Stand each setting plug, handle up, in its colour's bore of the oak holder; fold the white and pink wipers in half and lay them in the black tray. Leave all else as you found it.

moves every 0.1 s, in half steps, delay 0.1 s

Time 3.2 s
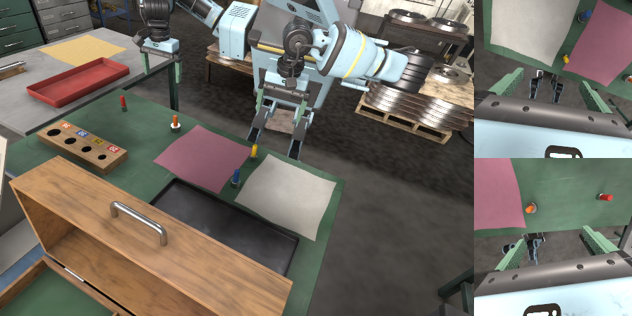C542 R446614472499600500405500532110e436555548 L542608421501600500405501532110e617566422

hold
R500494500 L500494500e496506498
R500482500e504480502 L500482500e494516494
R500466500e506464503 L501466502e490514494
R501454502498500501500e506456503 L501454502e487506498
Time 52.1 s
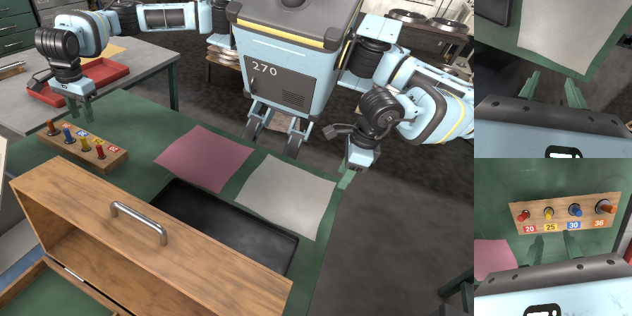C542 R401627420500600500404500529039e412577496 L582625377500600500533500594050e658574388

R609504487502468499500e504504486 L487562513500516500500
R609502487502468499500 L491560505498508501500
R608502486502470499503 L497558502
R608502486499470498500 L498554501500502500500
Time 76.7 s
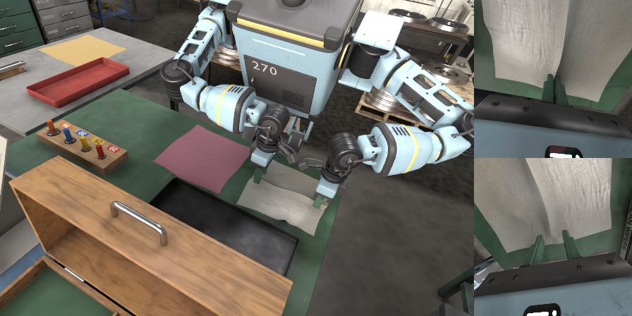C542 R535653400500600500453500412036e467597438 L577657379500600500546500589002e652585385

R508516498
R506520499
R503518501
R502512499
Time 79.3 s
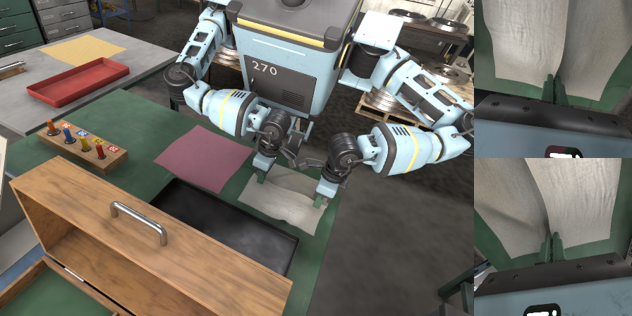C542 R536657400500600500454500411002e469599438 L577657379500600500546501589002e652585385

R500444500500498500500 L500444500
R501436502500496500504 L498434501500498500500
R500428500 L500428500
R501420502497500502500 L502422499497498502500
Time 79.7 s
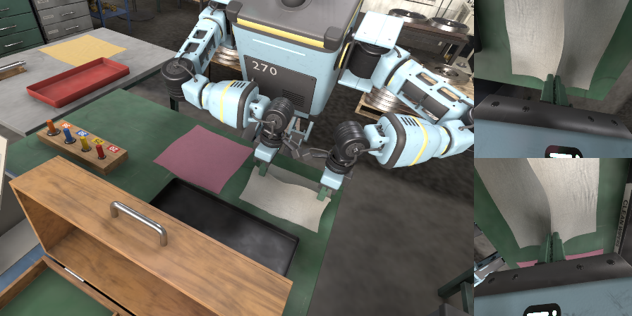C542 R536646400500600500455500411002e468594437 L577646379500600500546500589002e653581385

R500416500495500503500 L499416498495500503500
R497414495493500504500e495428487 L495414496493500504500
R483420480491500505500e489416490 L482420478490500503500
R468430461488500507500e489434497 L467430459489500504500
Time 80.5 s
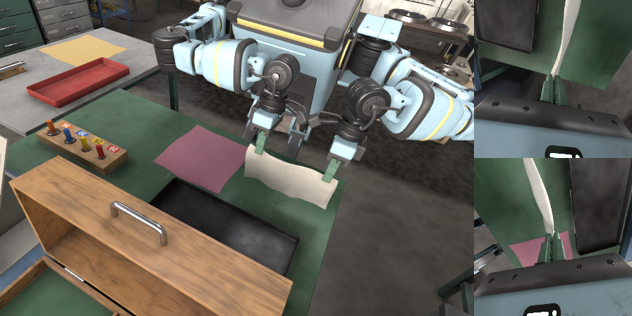C542 R526618387493599487455485412002e464572434 L567617367493599487545515588002e646573380

R433500417485500506500 L432502419486500508500
R433500417485500506500 L432502419486500508500
R434502418485500506500 L431504418483500507500
R434500418485500506500 L433504417483500507500
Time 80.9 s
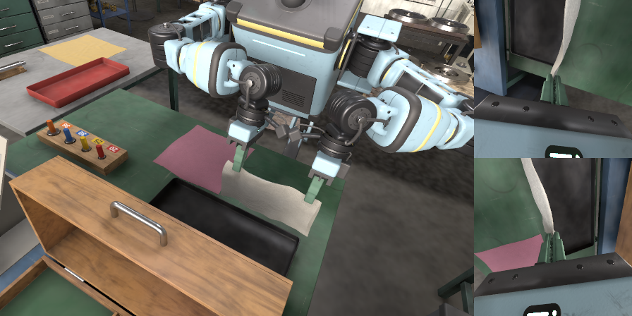C542 R511617369488597477456474414002e461571435 L552617349488597478544526586002e633573374

R434500418486500508500 L434504418485500506500e440500484
R434500418486500508500 L434502418486500508500
R434500418483500507500 L431500418484500509500
R437502421485500506500 L433504421485500506500
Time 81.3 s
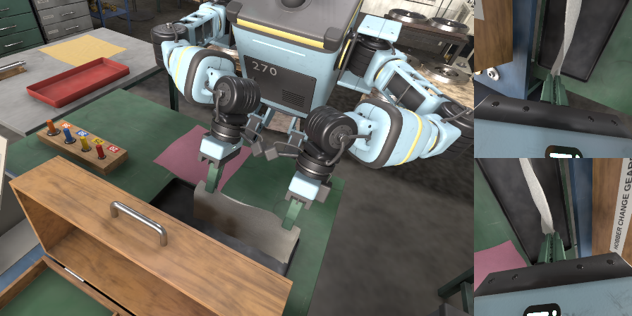C542 R495618351483593468458463417002e464571434 L537617330483593468542537583002e619574370

R444508428487500505500 L442510429487500505500
R457514442489500504500 L454516441490500506500
R474522464490500503500 L472524463491500505500
R490524483 L485526483
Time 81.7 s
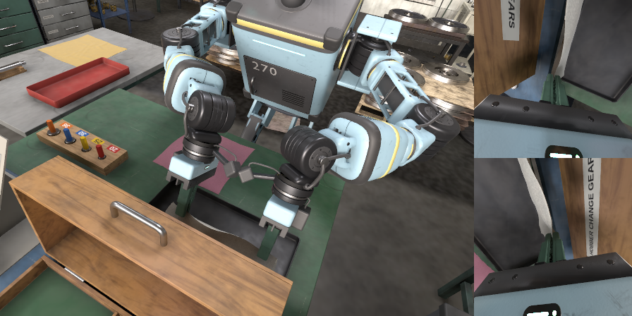C542 R483619336479589460460454421002e471572432 L524619315479589460540545580002e605576369

R499516494
R499506498 L500506500
R500502500
hold
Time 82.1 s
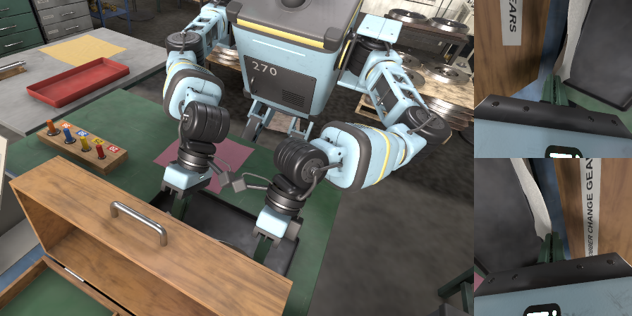C542 R481623333478588457460452422002e473574431 L522622313478588458540547578002e603578369

hold
R501502502 L499502498
R498512504500506500500 L493512495498506501500
R493524509500510500500 L487522494498510501500
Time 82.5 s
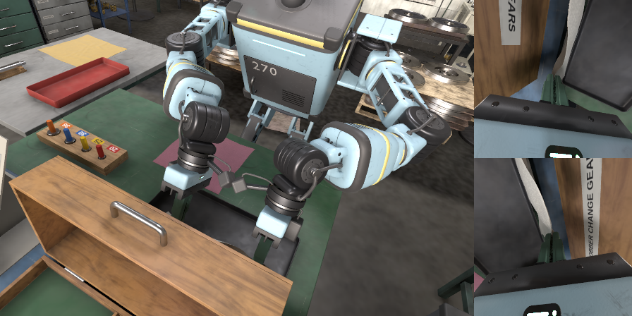C542 R481623333479588457460452422002e473574431 L522623313478588458540547579002e603578369

R501532518500508500500 L494530501500508500500e501506502
R510532524 L505532516500504500500
R516532528500502500500 L513532527
R517534529 L517534529
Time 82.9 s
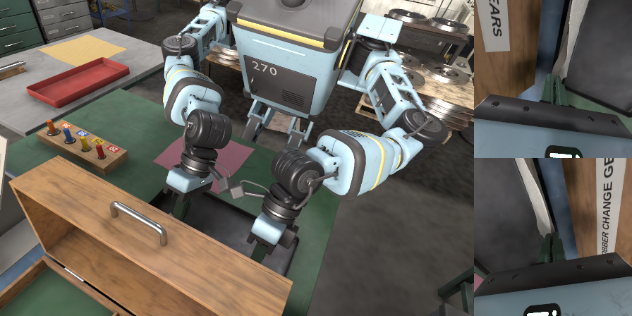C542 R482629337476588458456452424002e469577433 L521628313476588459544548576002e604580370

R516534532e475512508 L518532531
R519536536 L520534534
R521534536501500502500 L521534536
R522536538 L522536538
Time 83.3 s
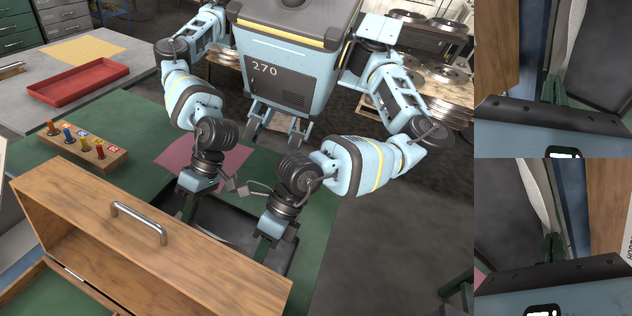C542 R486636344476588458456452424002e463581435 L525636321476588458544548576002e610584370

R522536538 L522536538
R522536538 L523536540
R521536539 L523534540
R523536540 L523536540
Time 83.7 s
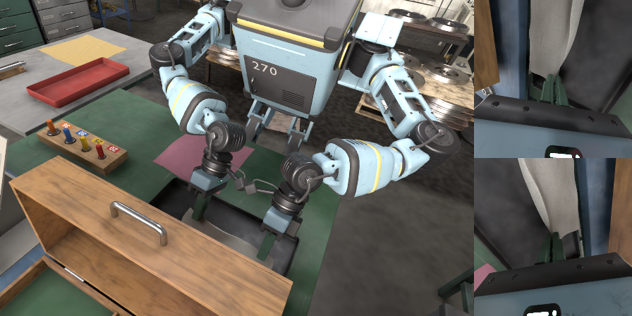C542 R491644352475588459456452424002e459585438 L530644329476588458544548576002e617588372

R522534538 L522534538
R520532534 L520532534e523508507
R517526529 L517524529
R513518522 L513518522
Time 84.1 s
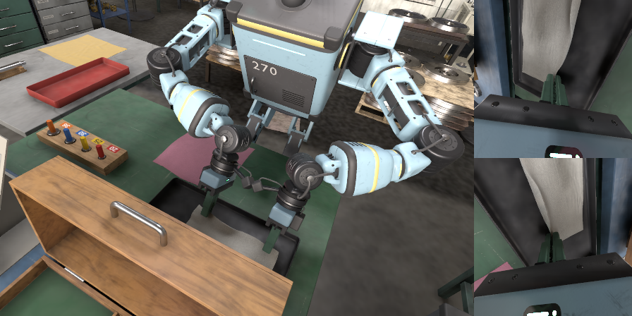C542 R496652361476588458456452424002e457590440 L535651338476588458544548576002e623591374

R507510512 L507510512
hold
R498500501 L500500500
hold
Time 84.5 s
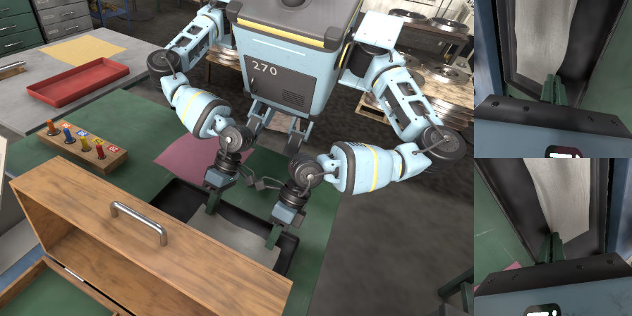C542 R498654364476588458456452424002e457592441 L537654341476588458544548576002e625592375

R500498500500500500521 L500498500500500500521
R501490502 L501490502
R504478507500500500525e494482497 L504480507500500500527
R509460516 L509462516
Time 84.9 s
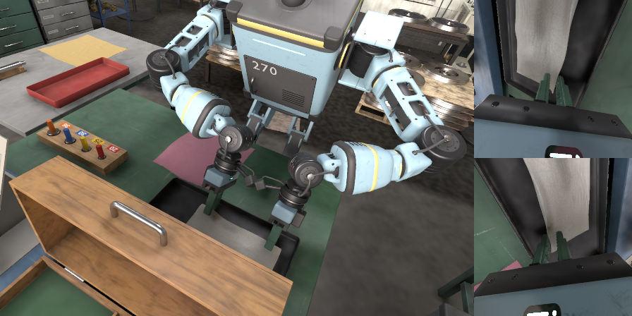C542 R498653364476588459456452424022e456591441 L537653341476588459544548576020e625591375

R512448528502500499508 L511446526500500500508
R502446547505500497500 L502444547505500497500
R488458567509500495500 L491456568510500494500
R471478584514498492500 L473478585514500492500e461488488
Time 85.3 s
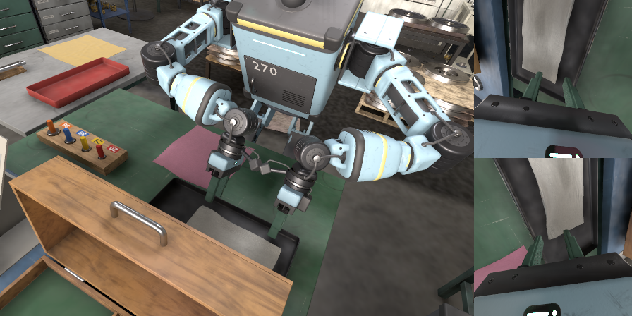C542 R499643371477589460455454424041e452586442 L539643347476588460544547577041e628588374

R459496596518498492503 L462498597517498490503
R452506600520498491500 L456504602519498489500
R452508600521498488500 L456504602519498489500
R453506602521500488500e435496571 L458504601519498489500
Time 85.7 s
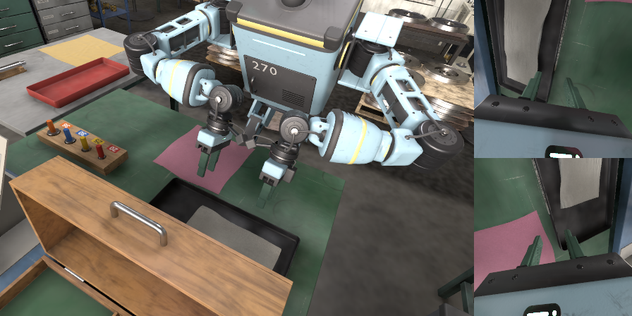C542 R491640390483594470454465418044e438585453 L531640368483594470546534582044e616587372

R453504602522500490504 L458504601519500489503
R451504603522498490500 L458504601521500488500
R451506603519498489500 L456504600521498488500e416512510
R453506602519498489500 L456504600520498491500e417514516
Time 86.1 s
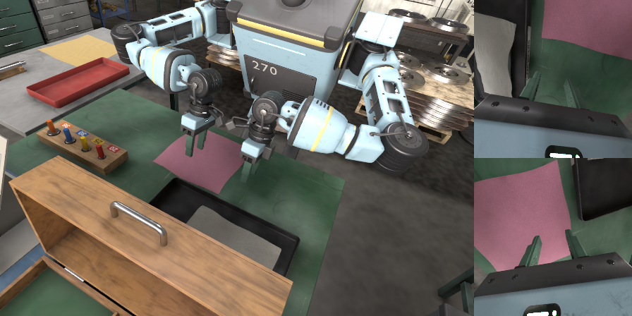C542 R480641413491598484453482414048e424585469 L522641390492598484548518586047e598591372

R457508597520498491500 L459506596518498492503e423520522
R465520579517500493500 L467520578514498492500e439524522
R474538555512500493503 L477536555510500494500e459526522
R487546529 L489546529e483526515
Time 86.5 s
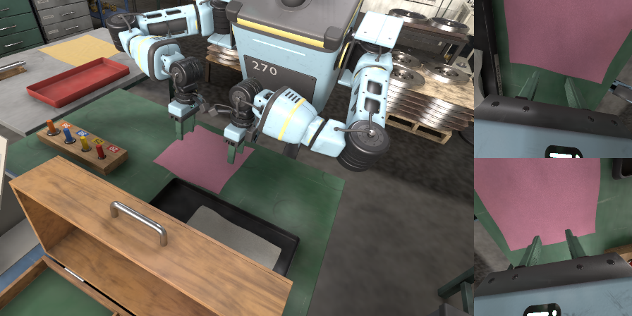C542 R471643433498600497453496412048e416584488 L513643410499600497547503588050e581595377

R495544507 L496544509503500501500
R500532500 L500532500
R499516498 L501516497
hold
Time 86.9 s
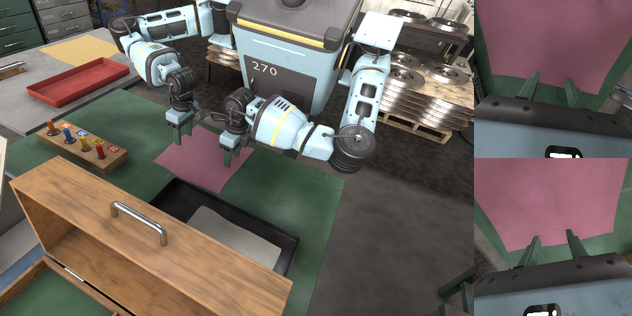C542 R469652437500600500453500412051e415588492 L511652414500600500547500588050e579600379

hold
hold
R499504498 L498504497
R496512498 L496512493
R494520497502500499500 L496518493500498500500
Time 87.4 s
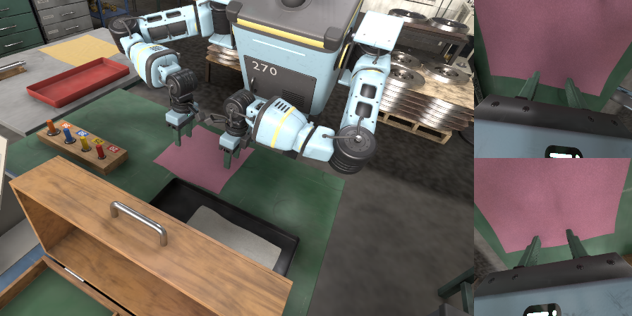C542 R469653437500600500453500412051e415588492 L511653414500600500547500588050e580600379

R496520498 L497518495
R499516498 L499516498
R500512500 L500510500
R500508500 L500506500
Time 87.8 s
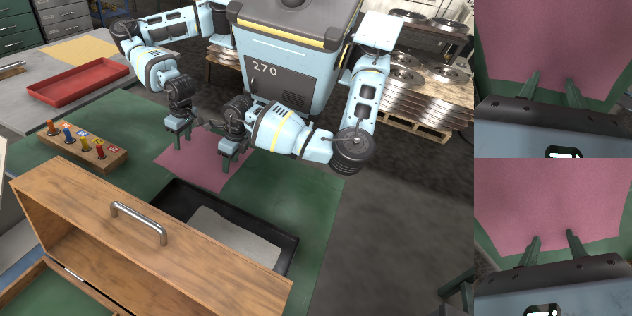C542 R468657436500600500453501412051e416590492 L511657413500600500546500589050e580602380

R500508500500500500497 L500508500
R500506500500500500495 L500508500500500500495
R501506502502500499495 L500506500
R501506502502500499495 L500506500502500499495
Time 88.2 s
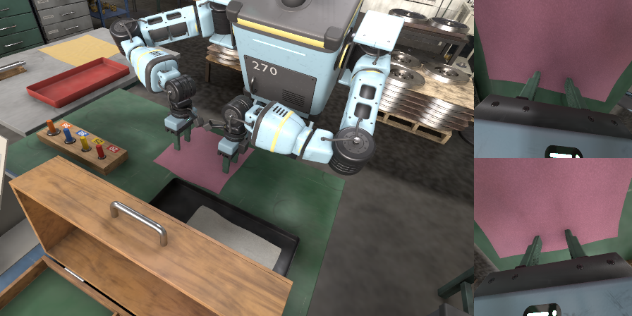C542 R468657436500600500453499412046e416590492 L511657413500600500546501589046e580602380

R499506503502500499495
R499506503502500499495 L500504500500500500495
R499506503502500499495
R501506502502500499495 L501506502500500500495
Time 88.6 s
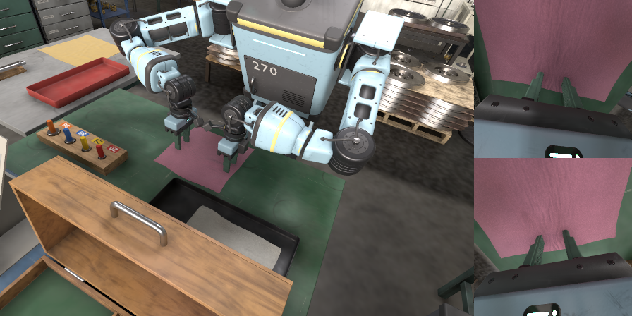C542 R468657436500600500453500412038e416590492 L510657412500600500546500589037e580602380

R502506503502500499495
R502504503502500499495 L501504502502500499495
R500506504502500499495
R499506503502500499495 L501506502500500500495
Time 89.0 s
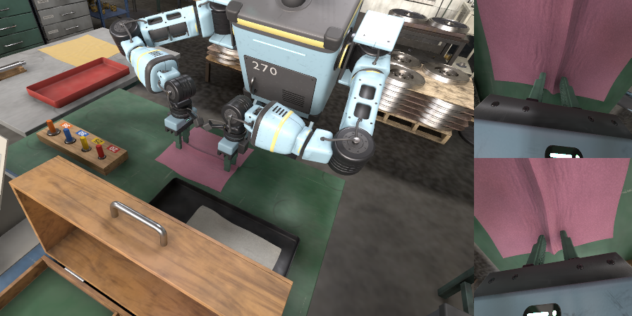C542 R468657436500600500453500412029e416590492 L511657413500600500546500589028e580602380

R499506503502500499495
R501506502503500501495 L501506502502500499495
R502506503503500501495
R500506504502500499495 L502506499500500500495
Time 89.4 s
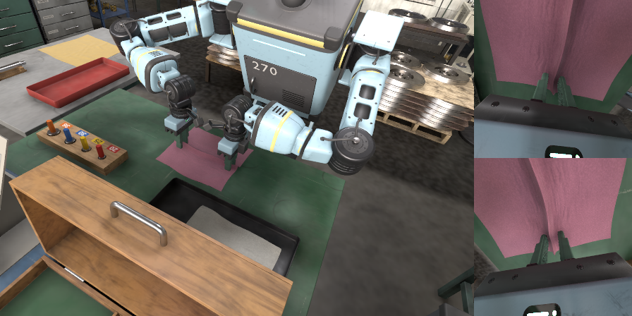C542 R468657436500600500453500412020e416590492 L511657413500600500546500589020e580602380

R500506504502500499495
R499506503500500500495 L501506502502500499495
R501506502500500500496
R501506502502500499497 L501504502500500500497
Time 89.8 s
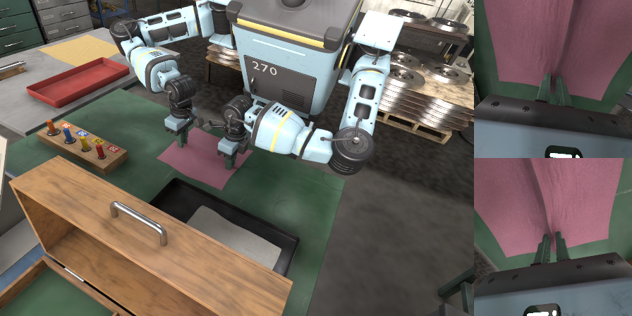C542 R468657436500600500453499412012e416590492 L510657412500600500546500589011e580602380

R499506503502500499497 L501506502
L501506502500500500497
R498504501500500500497
hold
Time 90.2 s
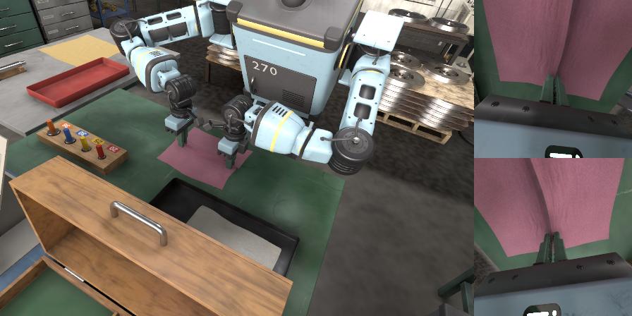C542 R468657436500600500453500412006e416590492 L511657413500600499547501589002e580602380

R499506498
L502506499502500499497
hold
hold
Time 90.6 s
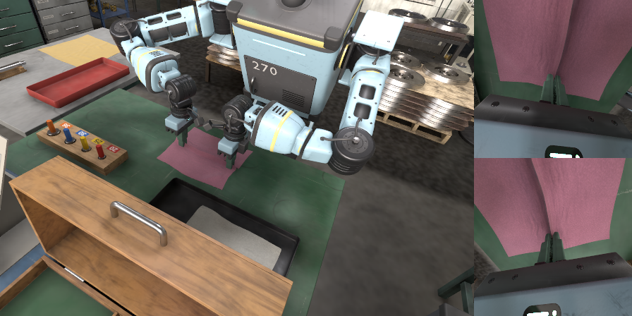C542 R468657436500600500453500412002e416590492 L511657413500600499547500588002e580602380

R497486499 L502486499500500500504
R497466499500502500500 L502466499500502500500
R500448500 L499448498
R501438502500502500500 L500438500502502499500
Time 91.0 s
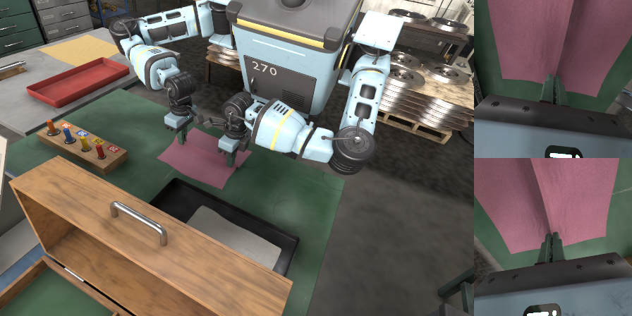C542 R468654436500600500453500412002e415589492 L511653413500600500547500588002e580600379

R500430500 L500428500500504500500
R500424500499502503500 L502422499497502502500
R500418500496502505500e495458496 L502420499495500503500e490446487
R501416497493500504500e495456496 L500418496493500504500e493422483
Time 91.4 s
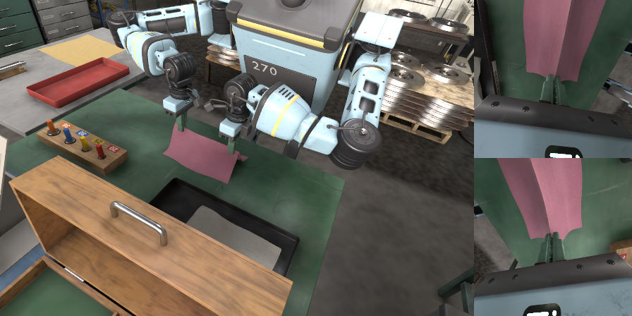C542 R468639436499600499451499413002e414583492 L511638413499600499548501587002e578593377

R500420479491498505500e501460486 L498420480491500505500e500422484
R496428458490498506500 L498428457491500505500
R493452430490500506500 L496452430490500506500
R493476409490500506500 L494476411487498505500
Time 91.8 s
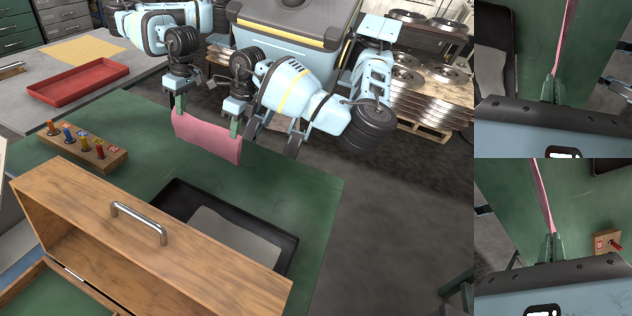C542 R468621431495600492452491413002e414574488 L510620408495600493548509587002e579578374

R492492400488498507500 L493492402487498505500
R491498398486498508500e525496444 L492500400488498507500
R490502397485498506500e525496448 L492502400488498507500
R490502397485498506500e528498449 L492502400485500506500
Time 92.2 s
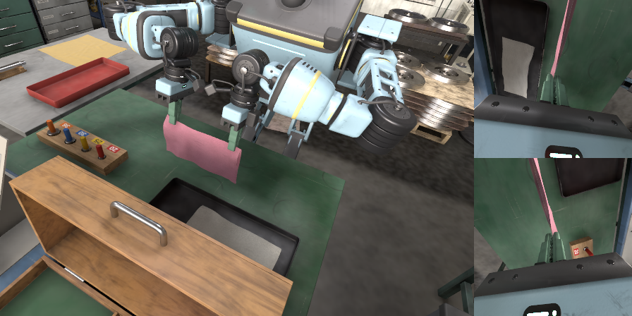C542 R466618410491598484453482413002e419573476 L509617387491598484546518587002e586575372

R491502398488500507500e531500447 L492502400485500506500
R490502397488500507500e534500448 L492500400488498507500
R492502396485498506500e539502447 L494502399488498507500
R492500396485498506500e540500449 L493500397486498508500e509506499
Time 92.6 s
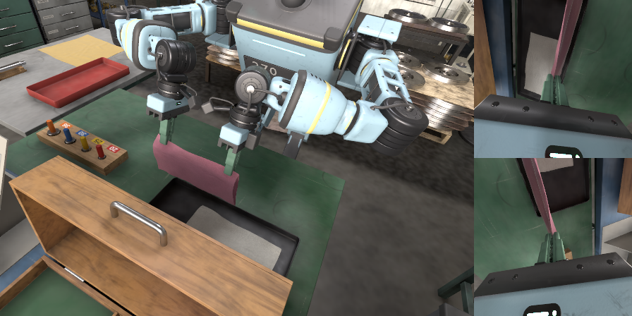C542 R464618388487596476455472415002e426572464 L507618365486596475545528585002e590575370

R490502397486498508500e544496449 L492502400488498507500
R490502397486498508500 L493502402487498505500
R490500397485500506500 L493500402485498506500
R490504399485500506500 L493502405488500507500
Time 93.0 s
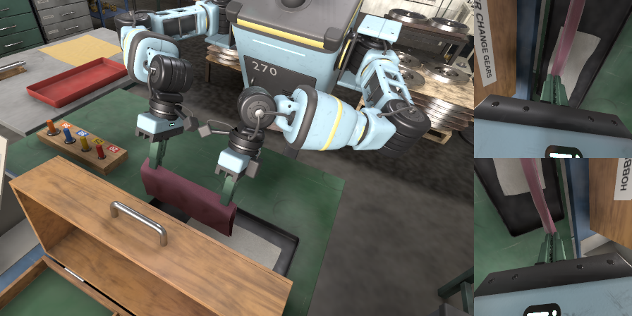C542 R463618365482592466458462418002e436572452 L506618343482592466542538582002e591576370

R491510413488498507500 L493510416490500506500
R493516430490498506500 L493516432491498505500
R494522455 L495522459493498504500
R497524479497500502500 L497524483
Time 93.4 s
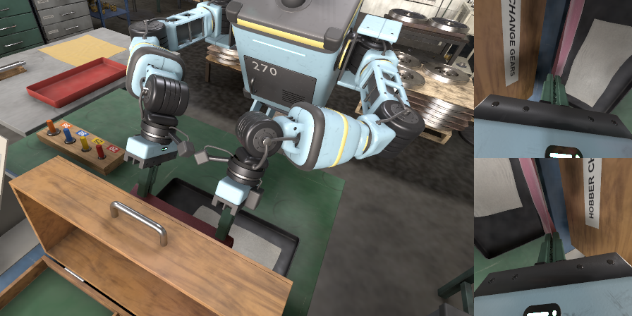C542 R461620346479589459460454421002e448573442 L505620324479589459540546579002e589577371

R499518494 L498516497
hold
hold
R498500501
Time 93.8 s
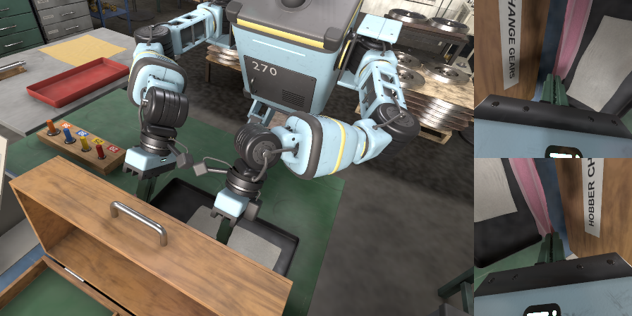C542 R461623343479588458461453421002e451575441 L505623321478588458539547579002e588579371

hold
hold
R501510502 L501510502
R502526503 L503526505497500499500
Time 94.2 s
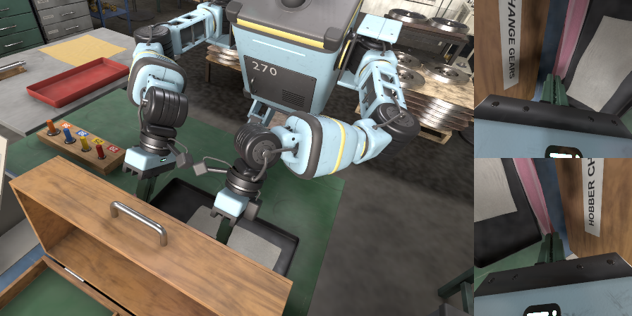C542 R461623343479588458461453421002e451575441 L504623322478588458539547579002e588579371

R506538510498500501500 L505536513
R510538522e480514514 L511536523e520512498
R516536532 L516536532
R517534537 L519534536
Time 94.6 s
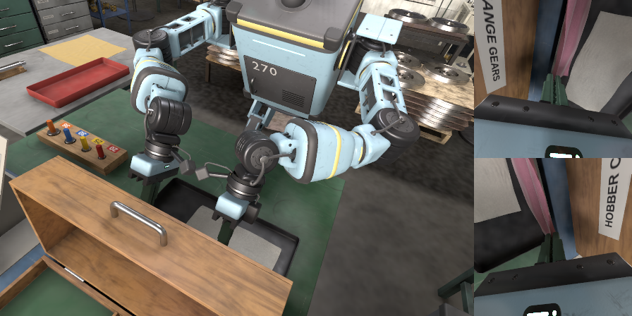C542 R462630346478588457461452422002e448578443 L506630325479588457539548578002e591582371

R520538537 L520536537
R519538540 L521538539
R521538543 L523538542
R522538545 L522538545
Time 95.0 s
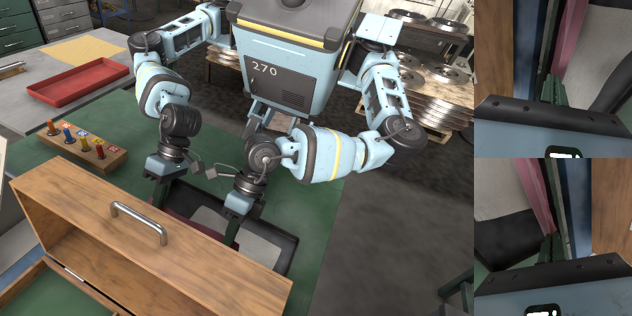C542 R467638354478587457461452422002e443583447 L510637333478587457539548578002e597586371

R521538543 L524536544
R521538543 L524536544
R521538543 L523536542502500499500
R521536543e492514514 L520536542e518514503
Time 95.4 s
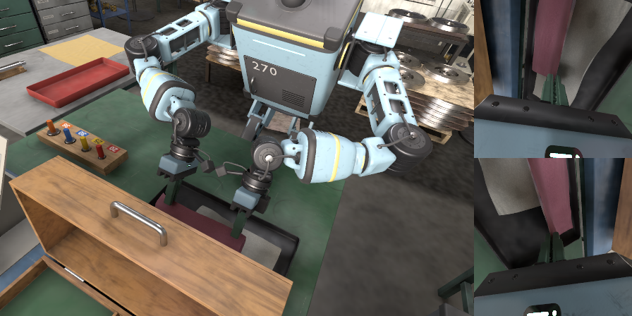C542 R472646364479587456461451422002e439588451 L515646343478587457539548578002e603591372

R518530538 L520532537
R515524530 L515524530
R508516518503500501500 L509514520
hold
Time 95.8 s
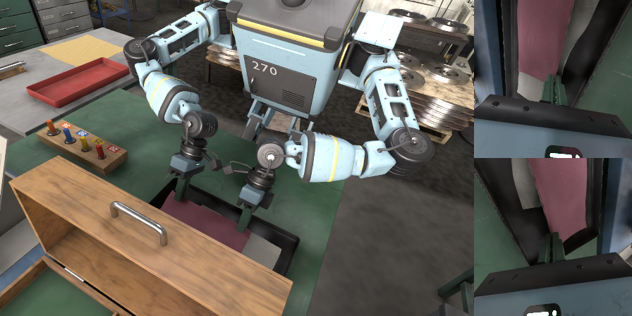C542 R476653373479587456461452422002e437591454 L519652351479588457539548578002e607594373

R501500502
hold
hold
R501492502498500501520 L501492502498500501520
